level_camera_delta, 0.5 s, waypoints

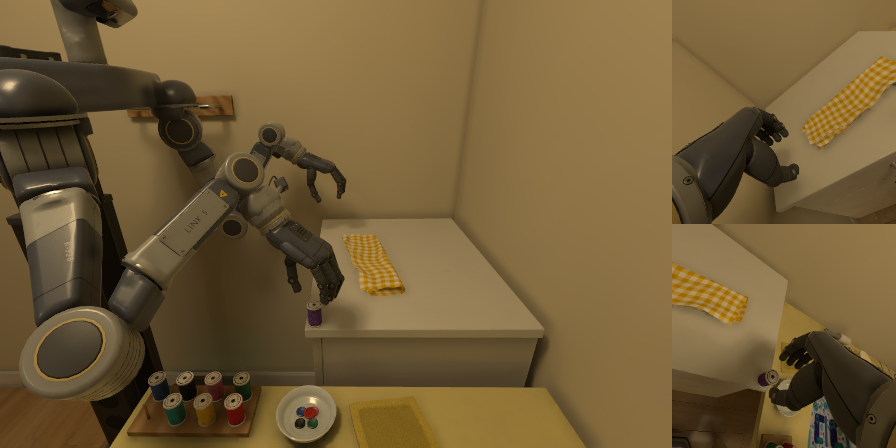R -49 336 497, -1 100 0, 97 1 -25, 46, tips 15 17 124, 21 77 126, 4 78 125, -13 78 122, -28 80 109. L -27 286 899, 21 98 0, -98 21 5, 46, tips 15 -16 124, 21 -77 125, 4 -77 125, -13 -77 121, -27 -79 109. Camera 516, -1 39 92, 100 2 0

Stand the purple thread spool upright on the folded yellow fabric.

R498546498500500500499t500500500i500500500m500500500r500500500l500500500 L500500500500500500500t500500500i500500500m500500500r500500500l500500500
